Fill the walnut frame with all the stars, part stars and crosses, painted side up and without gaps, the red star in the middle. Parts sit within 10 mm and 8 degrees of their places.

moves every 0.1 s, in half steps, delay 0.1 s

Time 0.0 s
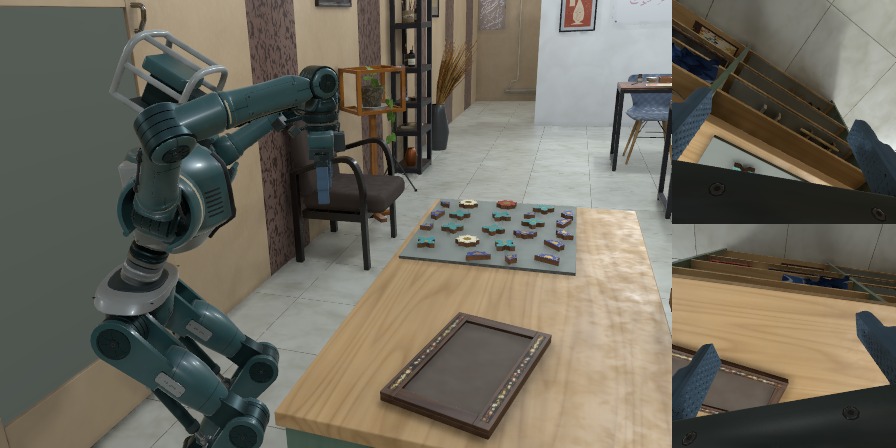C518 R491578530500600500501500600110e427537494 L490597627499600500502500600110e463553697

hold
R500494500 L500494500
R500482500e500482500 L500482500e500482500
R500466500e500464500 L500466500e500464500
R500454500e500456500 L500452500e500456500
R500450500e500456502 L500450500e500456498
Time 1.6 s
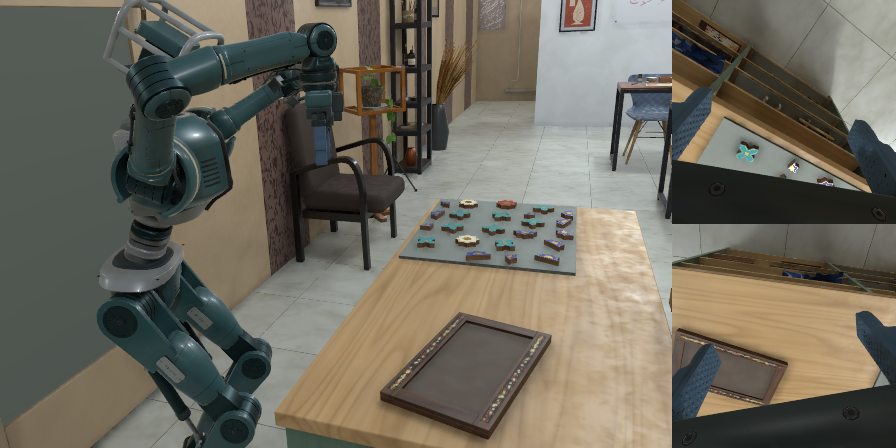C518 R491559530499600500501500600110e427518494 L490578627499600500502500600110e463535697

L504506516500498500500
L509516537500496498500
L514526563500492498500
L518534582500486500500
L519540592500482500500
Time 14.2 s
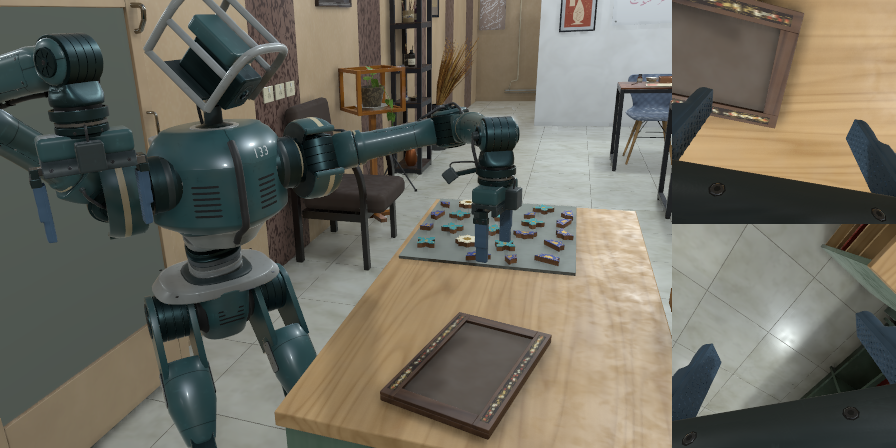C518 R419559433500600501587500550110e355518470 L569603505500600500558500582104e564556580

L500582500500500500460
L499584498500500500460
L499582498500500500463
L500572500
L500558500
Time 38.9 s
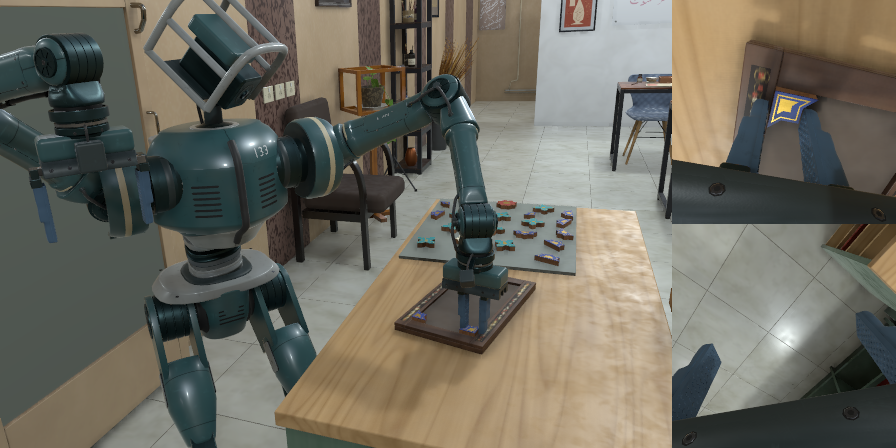C518 R419559433500600501587500550110e355518470 L560639498500600500418500557026e556537556

L501476504
L507470525500504500500
L512468551500510500515
L521470575500518500500
L526476593499526498500
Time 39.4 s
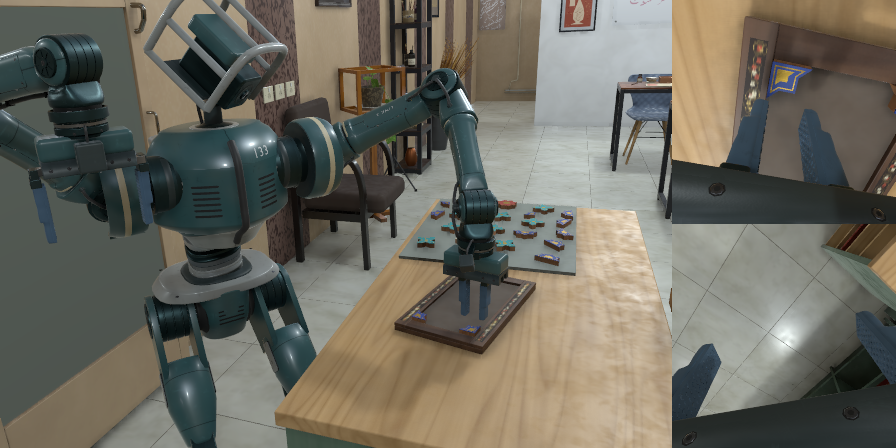C518 R419559433500600501587500550110e355518470 L561633504500600500420500559027e556534564

L527482603501530497500
L528484605502530499500
L526488599502530499500
L524492594502528499500e478514591
L524494595504528499500e463474567
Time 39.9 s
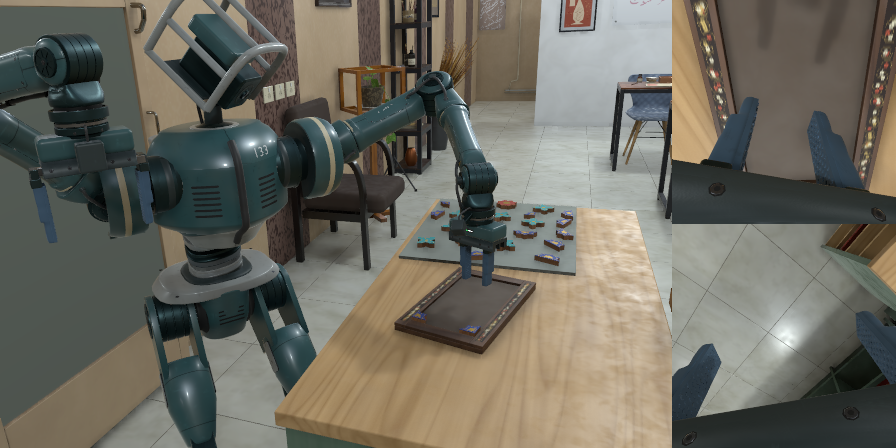C518 R419559433500600501587500550110e355518470 L568628530500600499439501579041e556539597

L525494604504530499500e454456555
L527494607503530501500e451458552
L528496607503530501500
L529498609504530499500
L527500607502530499500
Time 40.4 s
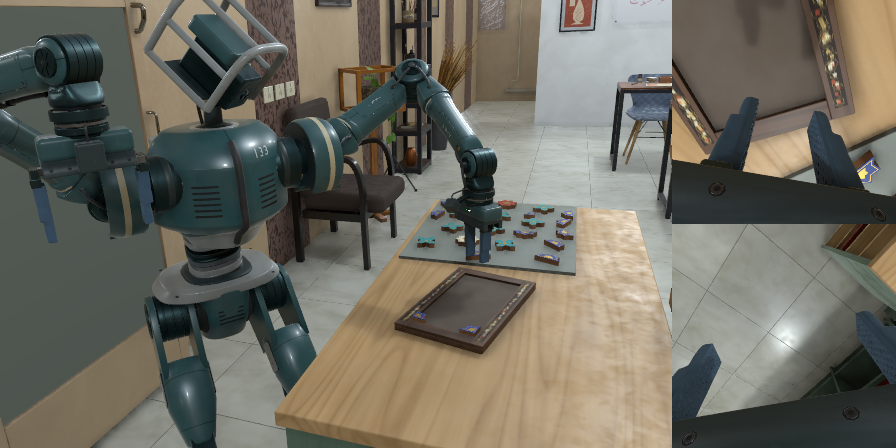C518 R419559433500600501587500550110e355518470 L574627555499600499461500592041e544531614

L525504602502532499500
L525506597502532499500
L522510583502528499500
L517514570502526499500
L512518551502518499500
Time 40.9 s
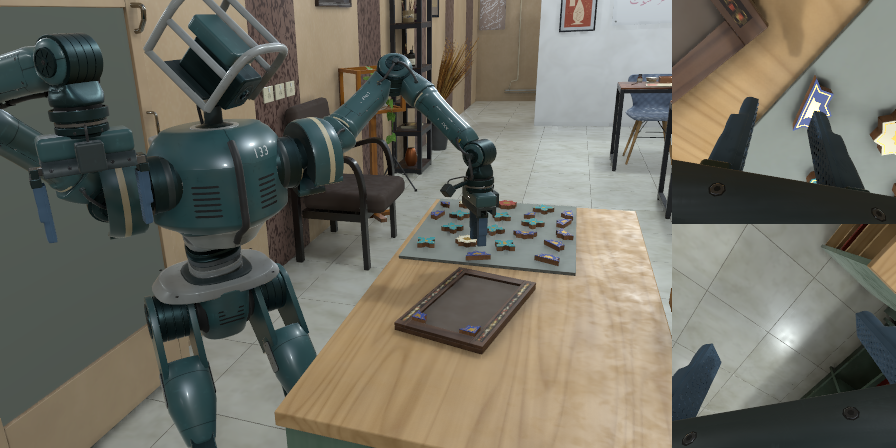C518 R419559433500600501587500550110e355518470 L581628584500600499492501600041e534529624

L507518531502510499500
L504514516
hold
hold
hold
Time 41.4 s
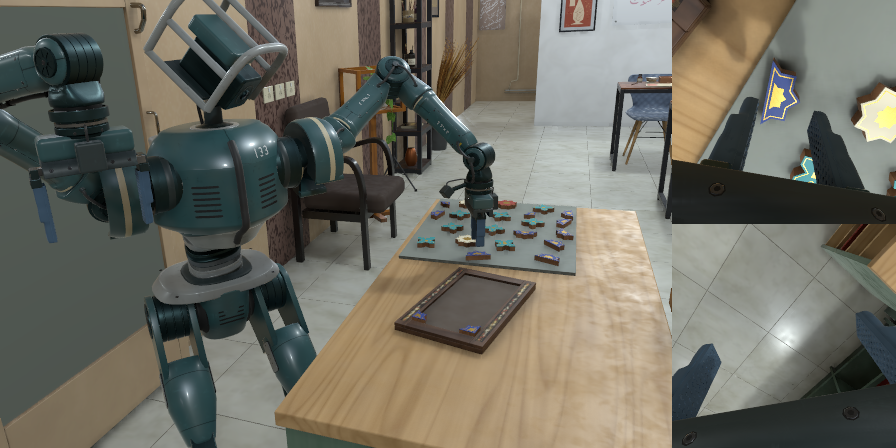C518 R419559433500600501587500550110e355518470 L583632592500600500501500600041e534530626

hold
L499512498
L497524499
L500532500
L500532500
L500524500
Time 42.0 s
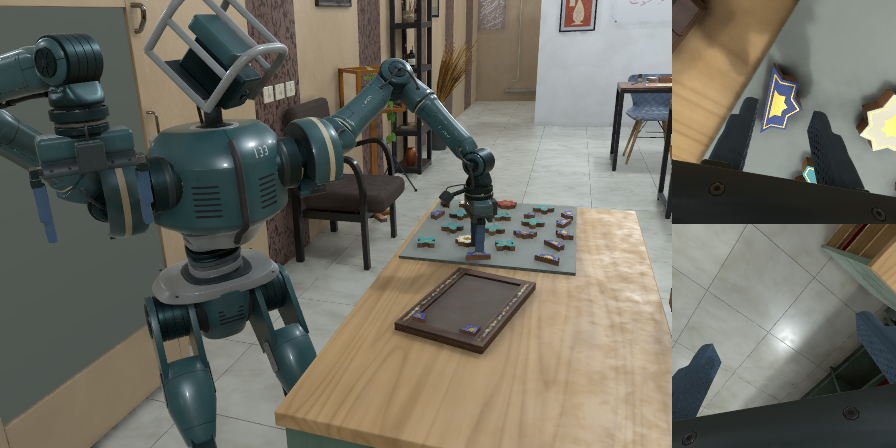C518 R419559433500600501587500550110e355518470 L583636592500600500501500600041e536532625

L500514500
L500506500
hold
hold
L500500500500500500460
hold
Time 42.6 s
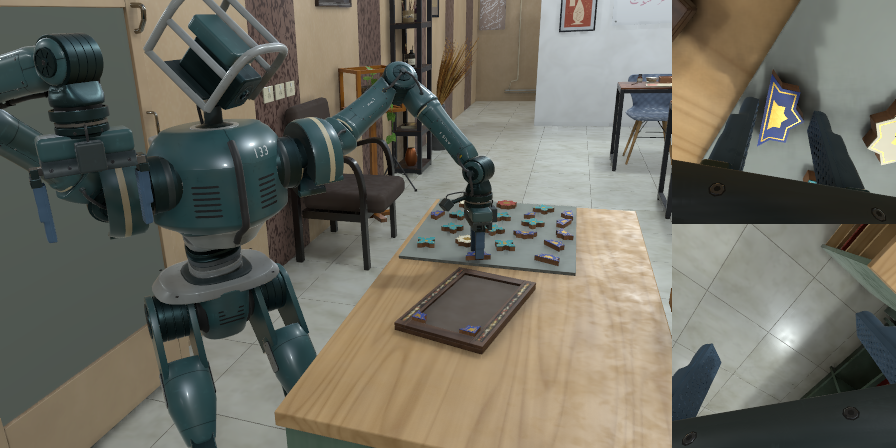C518 R419559433500600501587500550110e355518470 L583640592500600500501500600041e538534624

hold
hold
hold
hold
L500498500
L500486500
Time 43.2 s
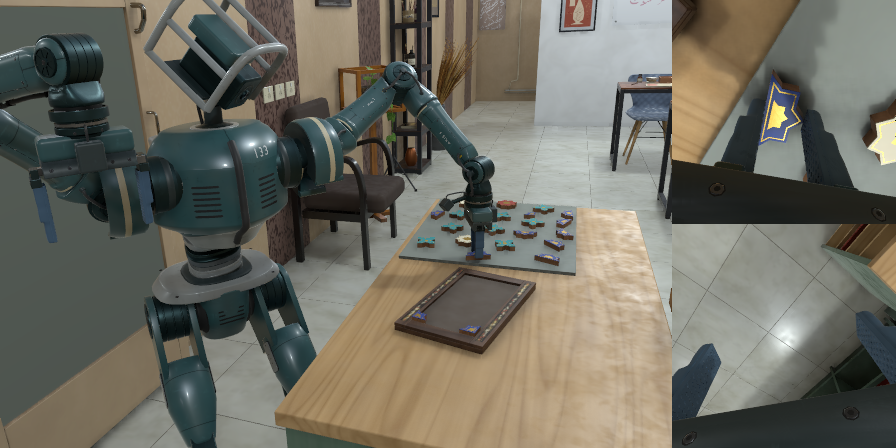C518 R419559433500600501587500550110e355518470 L583640592500600500501500600031e538534624

L499474496
L492466477500502500500
L481466454500506500500
L473472431500512500500
L466478414500516500500
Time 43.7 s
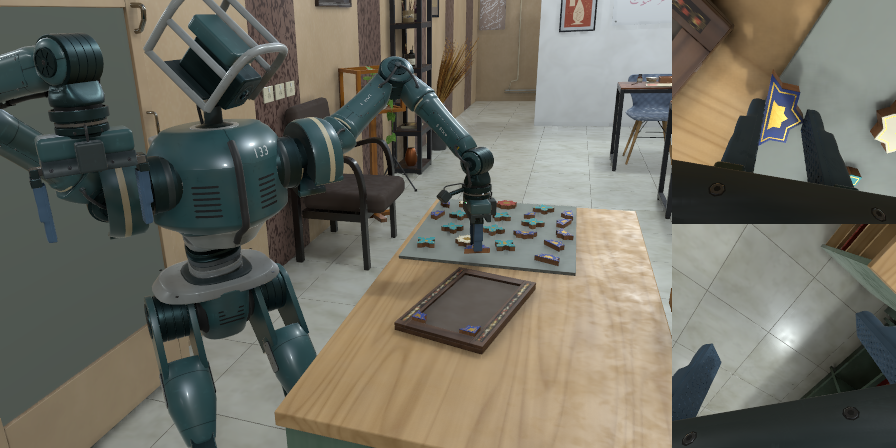C518 R419559433500600501587500550110e355518470 L581634587500600500503500600031e536531624

L461484406500518500500
L460488404498518501500
L462490403499518503500
L463492405501520502500
L463494405500520500500
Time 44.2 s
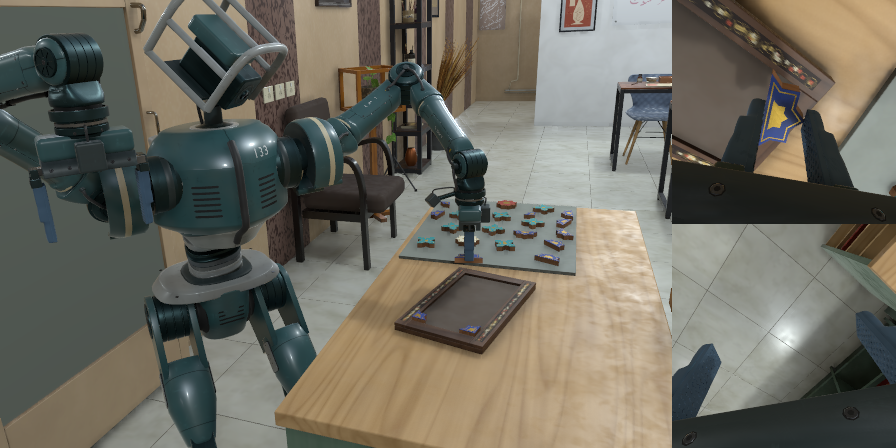C518 R419559433500600500587500550110e355518470 L569629559500600501521499598031e542534619

L464496407498518501500
L472498429498512501500
L483500453497508499500
L486500461499508498500
L487500464500508500500
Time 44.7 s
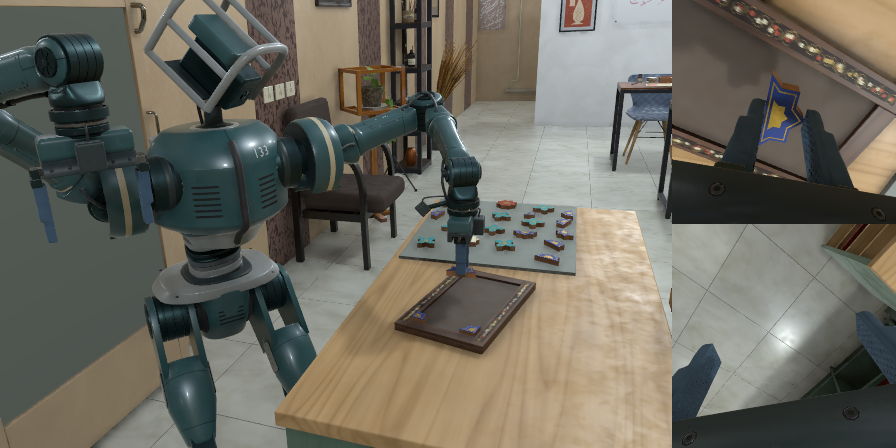C518 R419559433500600500587500550110e355518470 L562628540500600500534500594031e554551612

L489500470500506500500e515634488
L486500461500506500500e508670465
L479502442500510500500e505662432
L472504429500512500500e506606412
L469506422500516500500e509554409
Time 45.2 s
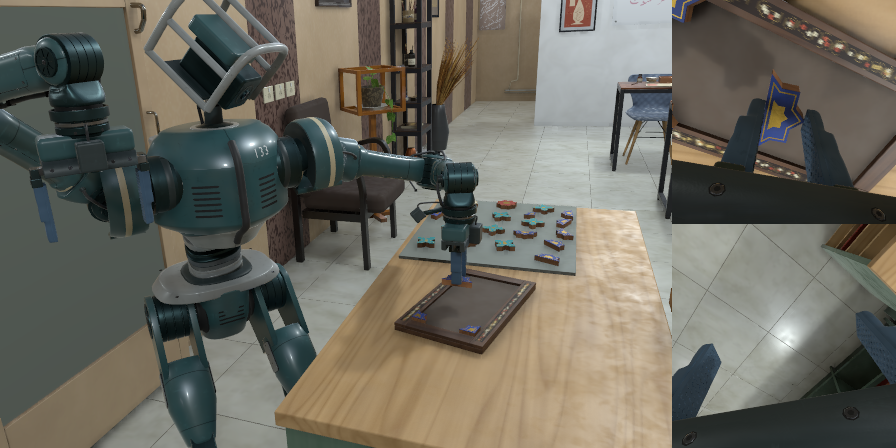C518 R419559433500600501587500550110e355518470 L557628527499600500542500591031e557587603

L468508418500518500500e513522412
L471512426500516500500e511506426
L475514439498514501500e507496444
L482518457498512501500e505492466
L491520476e505490483
